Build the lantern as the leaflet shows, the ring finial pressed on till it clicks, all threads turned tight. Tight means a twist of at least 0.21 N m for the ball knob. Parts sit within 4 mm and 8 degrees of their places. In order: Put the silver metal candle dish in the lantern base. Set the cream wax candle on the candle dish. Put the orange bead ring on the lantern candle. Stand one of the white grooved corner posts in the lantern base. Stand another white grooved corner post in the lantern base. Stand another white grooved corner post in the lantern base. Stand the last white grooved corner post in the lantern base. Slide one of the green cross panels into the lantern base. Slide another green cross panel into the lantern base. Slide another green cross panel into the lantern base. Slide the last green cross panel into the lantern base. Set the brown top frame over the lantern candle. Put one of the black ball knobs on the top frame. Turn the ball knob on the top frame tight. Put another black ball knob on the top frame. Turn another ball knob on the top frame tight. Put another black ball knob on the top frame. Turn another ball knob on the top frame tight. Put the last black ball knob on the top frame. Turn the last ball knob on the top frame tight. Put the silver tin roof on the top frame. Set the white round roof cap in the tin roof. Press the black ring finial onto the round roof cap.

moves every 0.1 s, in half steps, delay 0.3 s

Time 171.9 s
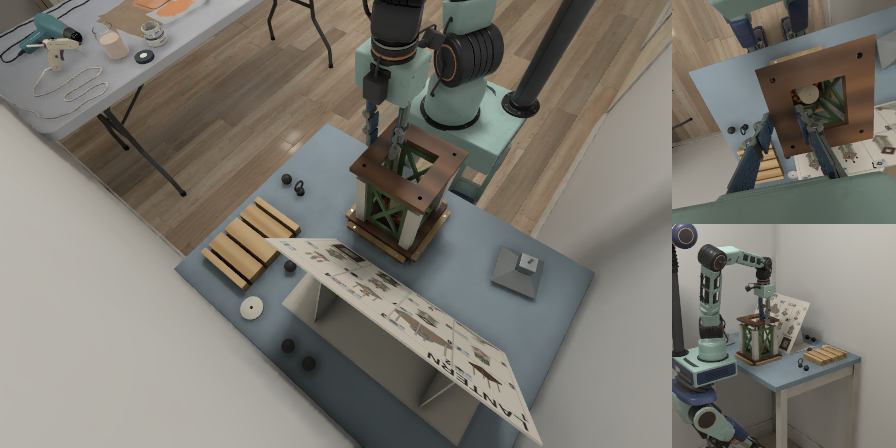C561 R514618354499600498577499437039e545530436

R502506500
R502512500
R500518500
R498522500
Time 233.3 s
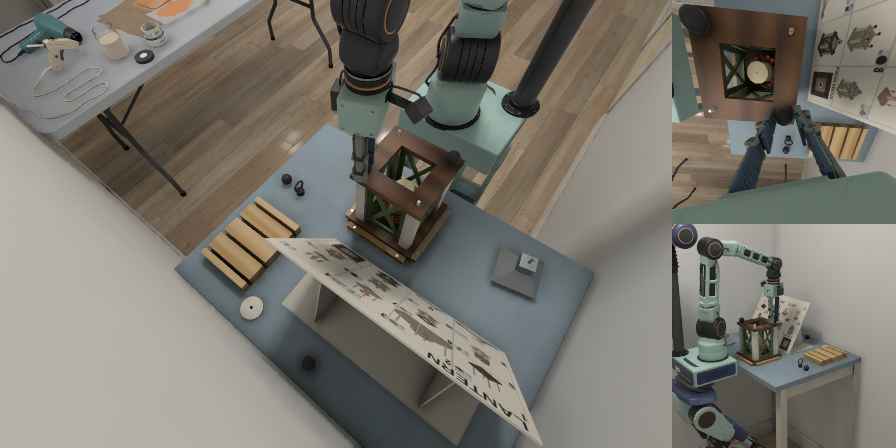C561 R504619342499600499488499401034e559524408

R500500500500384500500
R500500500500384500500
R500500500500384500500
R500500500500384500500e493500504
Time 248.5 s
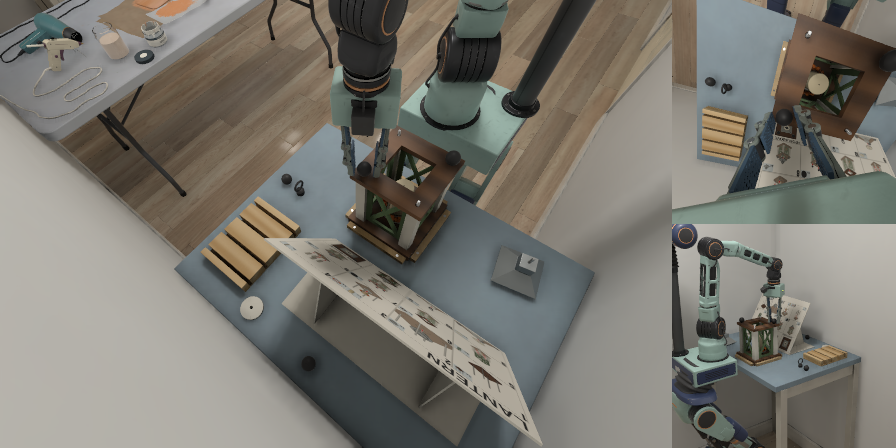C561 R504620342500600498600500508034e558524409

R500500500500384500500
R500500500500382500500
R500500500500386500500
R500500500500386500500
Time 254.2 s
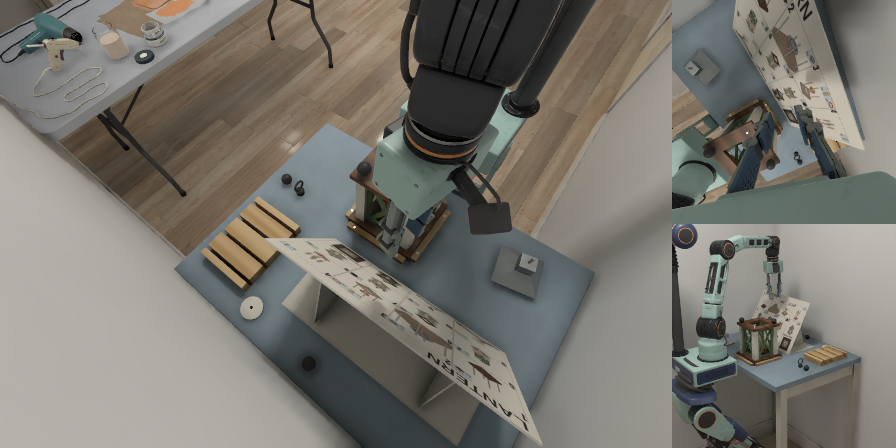C561 R514597291495600496424494435039e555534370

R408510437495484503500
R411528449495486503500
R427552462498490501500
R439578471498492501500
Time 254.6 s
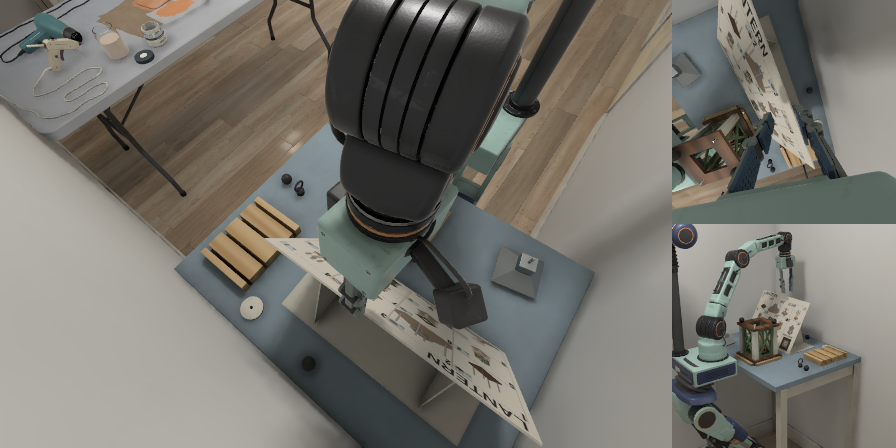C561 R498595272494600494434492426039e540551349

R456596479498494501500
R470606489498496501500
R475612492
R477612493498498501500
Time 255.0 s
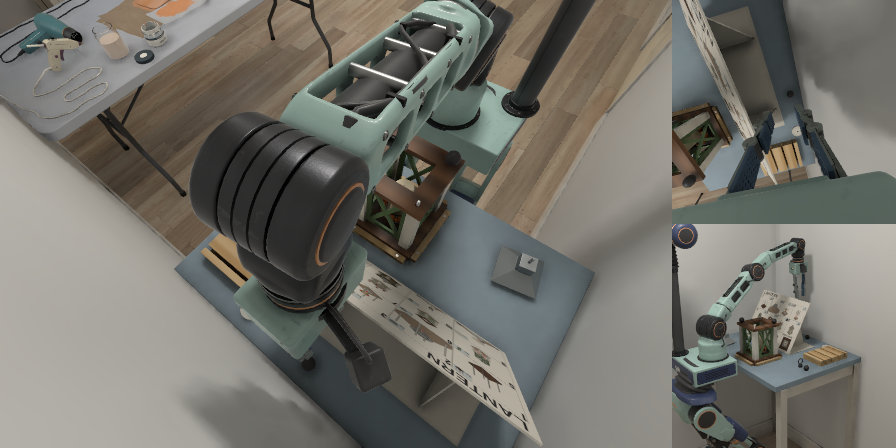C561 R483609265494600492440490421039e531563343

R479614493
R479610495498498501500
R482600496
R486584497500498502500
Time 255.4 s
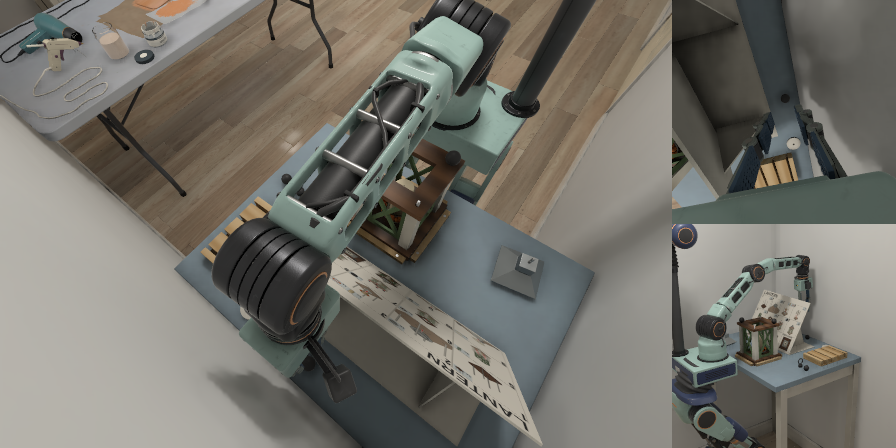C561 R479630263494599492441490420039e531563342

R492558498
R496534499
R498514500
hold
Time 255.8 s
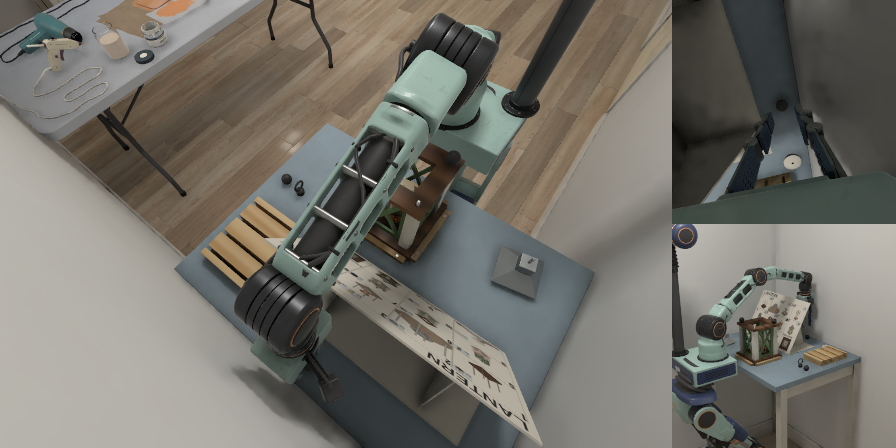C561 R475653262494599491442489419039e529570339

hold
hold
hold
R500512500
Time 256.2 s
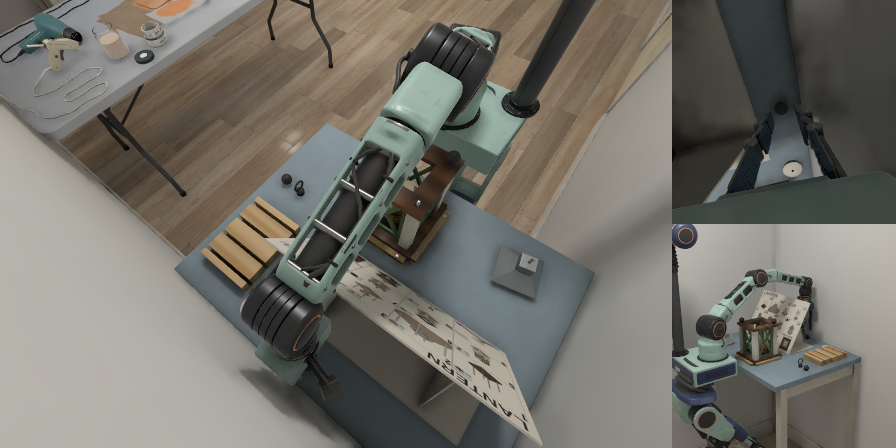C561 R474656262493599491442489419039e529570338

R500528500
R502544500
R502548500
R500536500
R498520500
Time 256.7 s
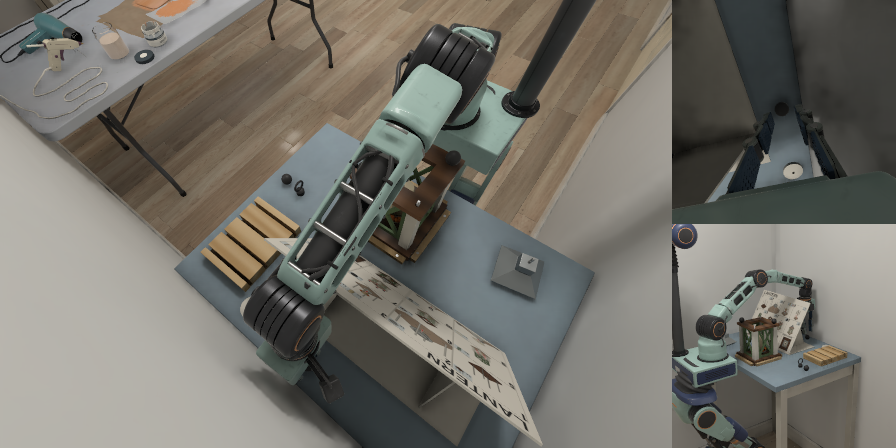C561 R474659262493599491442489419039e529571338

R498508500
hold
hold
R500498502500500500478
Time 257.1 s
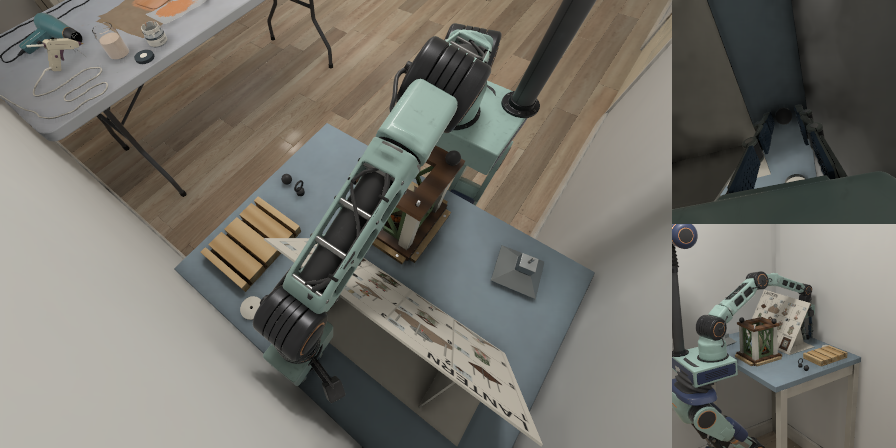C561 R474667262493599491442489419039e529573337

hold
R500500500
hold
hold
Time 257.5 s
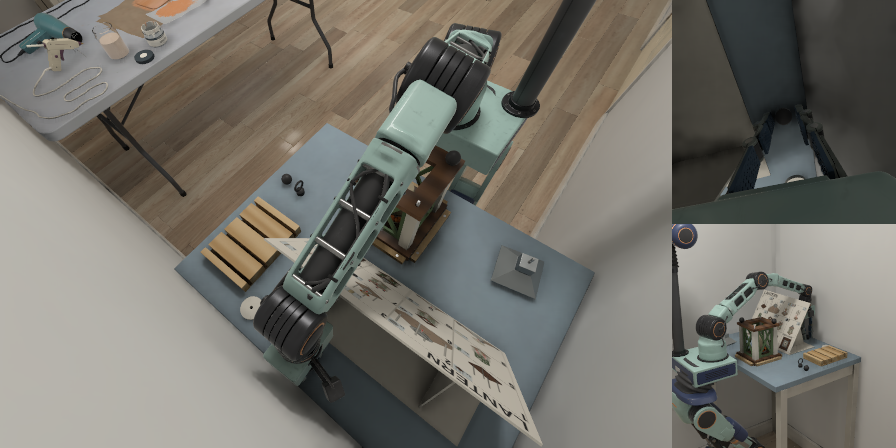C561 R474667262493599491442489419034e529573337

hold
hold
hold
R500486500
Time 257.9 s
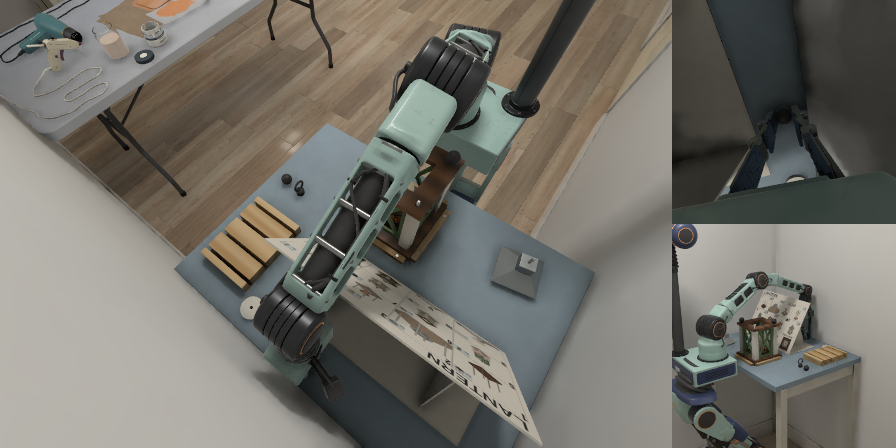C561 R474667262493599491442489419027e529573337

R502468500500498500500
R501438502500496500500
R503414505500494500500
R504392507500490500500
R508384510500484498500
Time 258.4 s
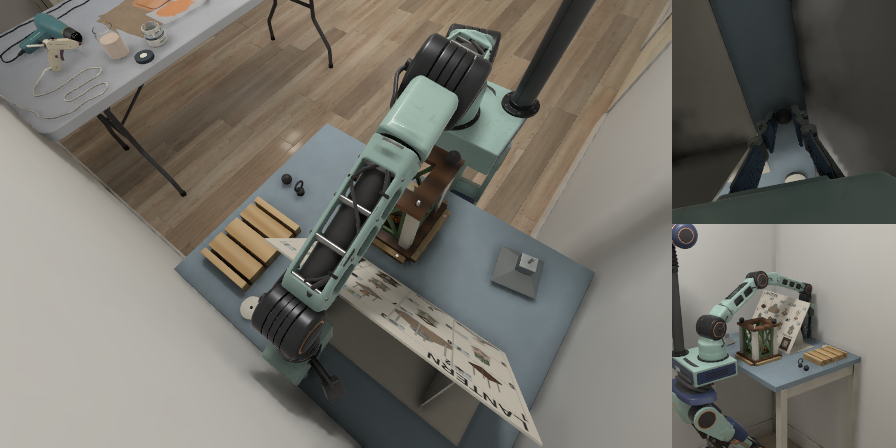C561 R475662262493599491443489418026e529570338

R512380511500480498500
R513380513502478500500
R513378513502476500500
R515382516500474498500
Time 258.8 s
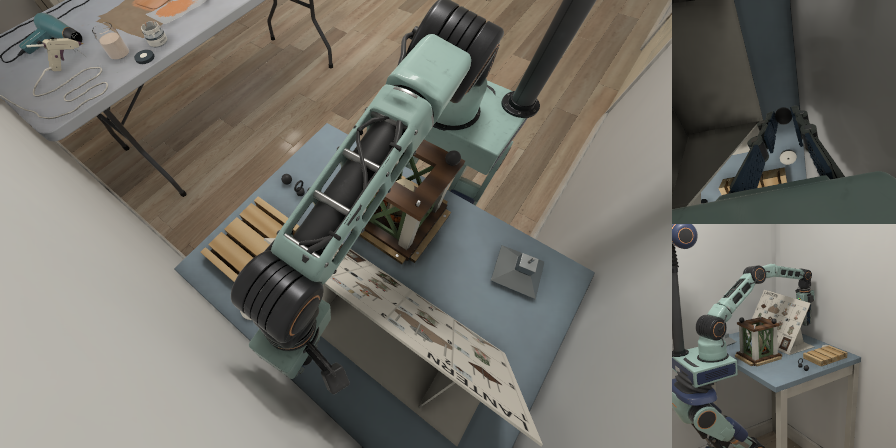C561 R476639264494599490451488413026e530562344

R518386521500466498500
R522390528500458500500
R533412536502442500500
R542436547502426499500
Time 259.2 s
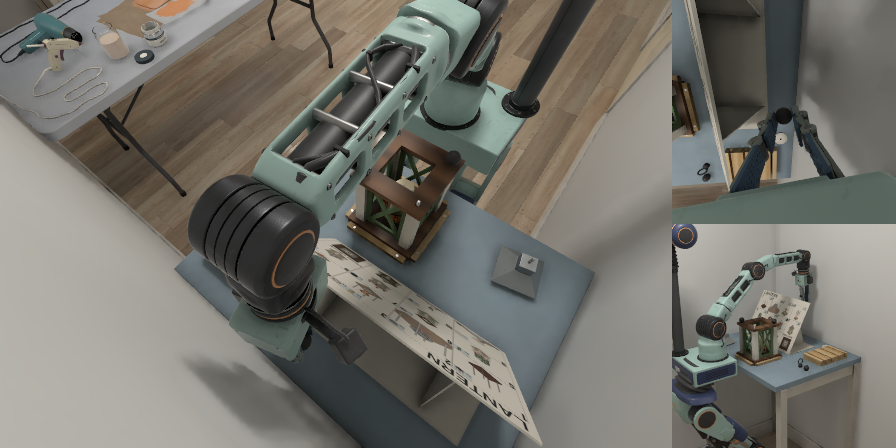C561 R479612267496599489469488406026e530558347

R550464557502412499500
R555484562500400500500
R559502565500396500500
R559512565502396500500
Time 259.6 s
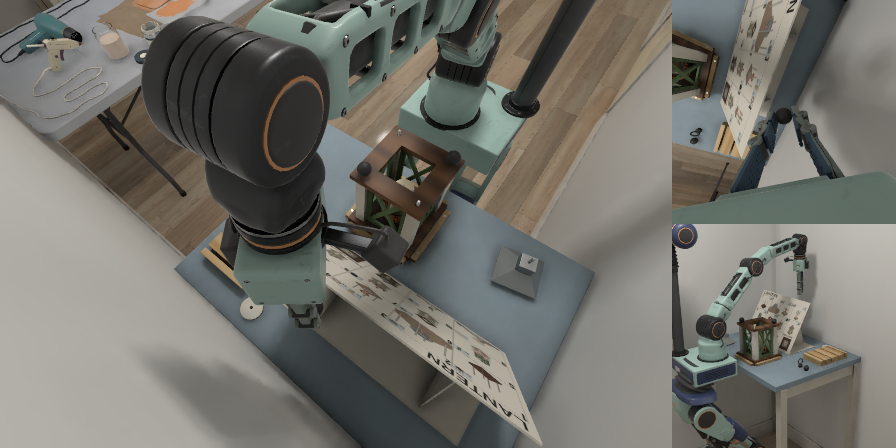C561 R487595276501599489517489402027e533548357

R557520565502394499500
R557522565502396499500
R556526567500396500500
R556526567500396500500
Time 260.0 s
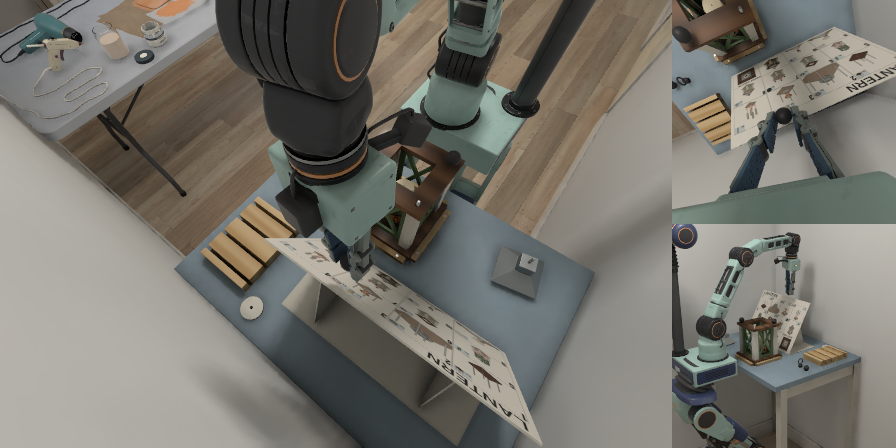C561 R500596290507599492581490443026e540536372

R556528567502394500500
R555528564502396500500
R555528564502396500500
R553528564502400499500
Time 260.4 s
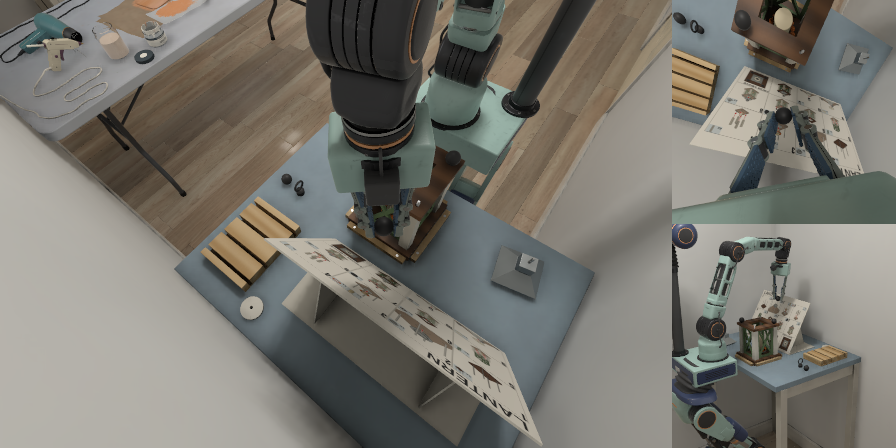C561 R511601303510600498599491508026e545531382

R545532554502416499500
R536536541502434499500
R521530523500458500500
R510520511500480500500
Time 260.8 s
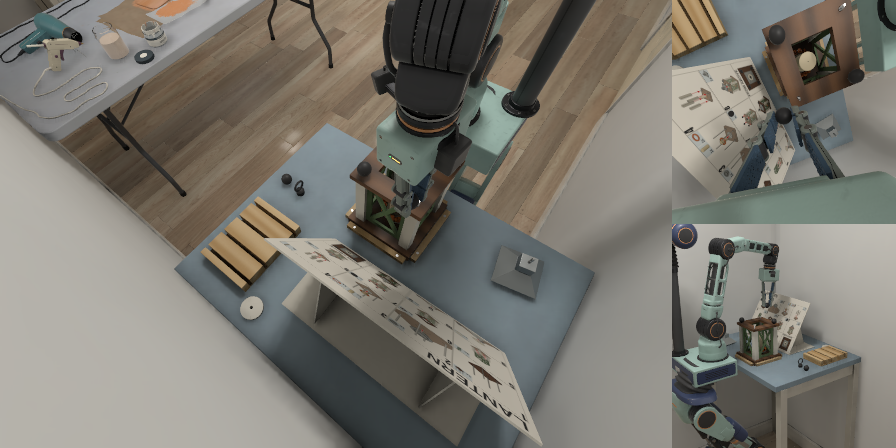C561 R524608318506600507559491581026e555526395

R503510505
hold
hold
hold
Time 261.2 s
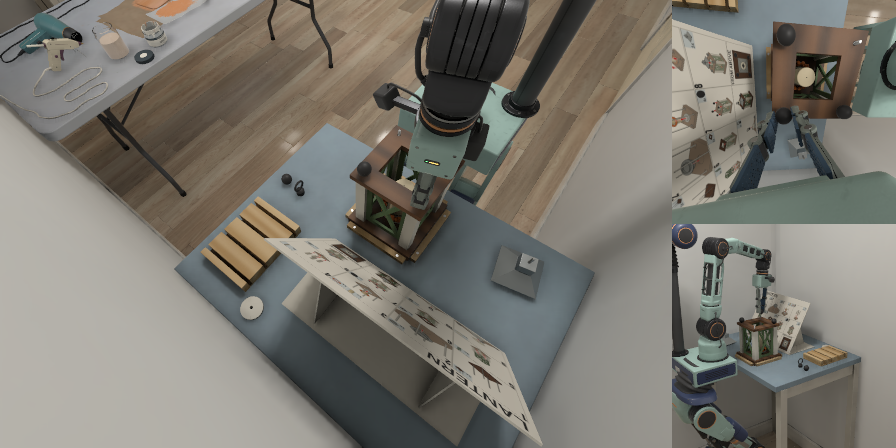C561 R528614323504600508535491593026e557525397

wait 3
R502504500
R502508499
R502508499
R500508500
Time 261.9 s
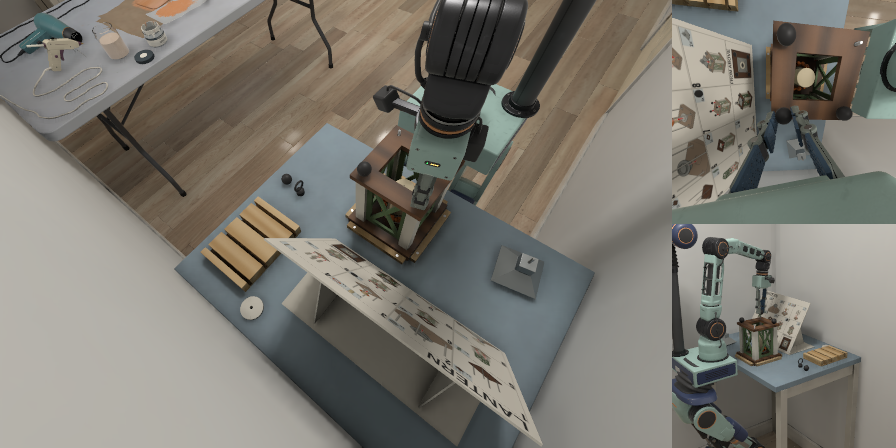C561 R528614323504600509535491593026e557525397

R500506500
R500506500
R500506500
R500506500
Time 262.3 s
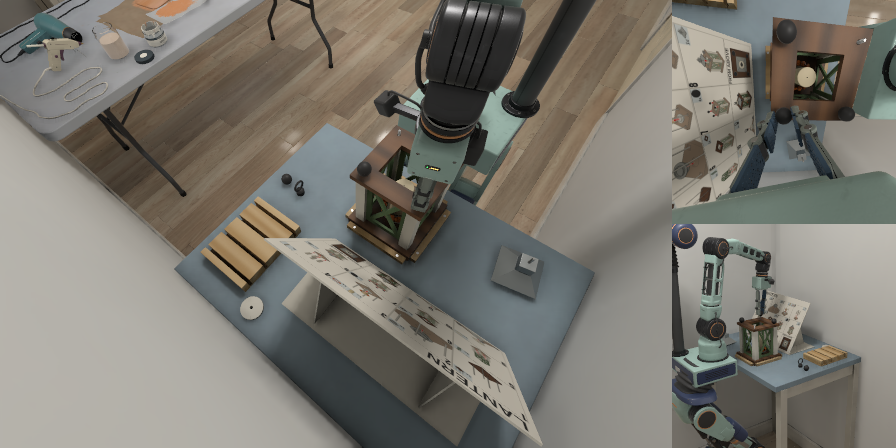C561 R528616323504600509535491593026e557525397

hold
hold
hold
R500504500
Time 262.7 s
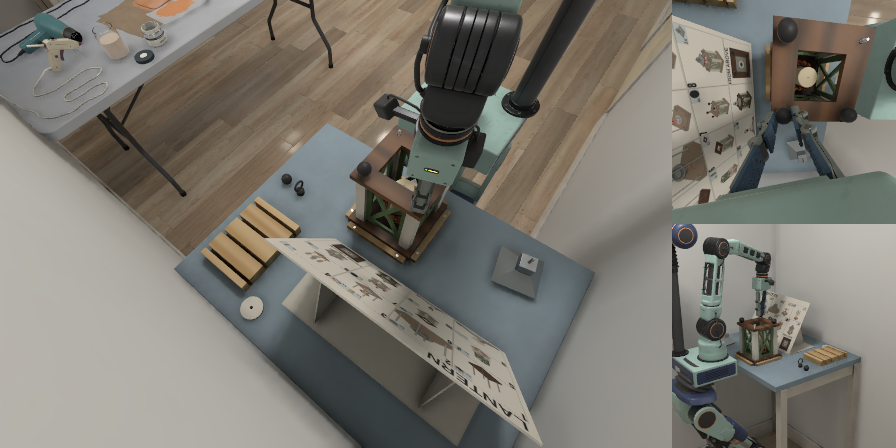C561 R528617323504600508535491593026e557525396

R500510500
hold
R500502500500500500514
hold
hold
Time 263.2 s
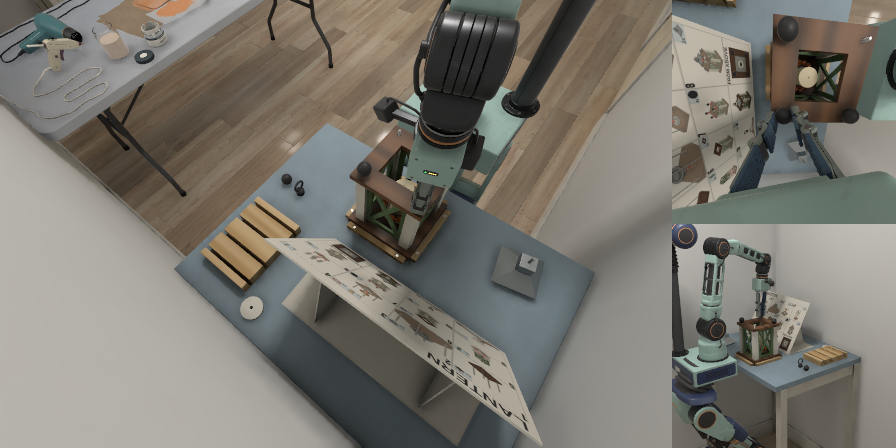C561 R528618323504600508535491593026e556525396

hold
hold
hold
R500500500496478499500
